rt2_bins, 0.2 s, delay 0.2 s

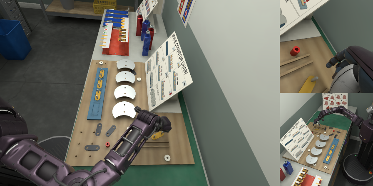R 489 -505 916, 0 -1 -100, 92 -39 0, 44, tips 12 1 104, 13 78 105, 5 37 62, -8 33 56, -18 33 50. Base. Camera 177 -561 1527, 53 32 -78, 63 -77 11

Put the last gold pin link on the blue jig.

0 128 128 128 128 128 128 115 128 128 128 128 128 128 128 128 128 128 128 128 128 128 128 128 128 128
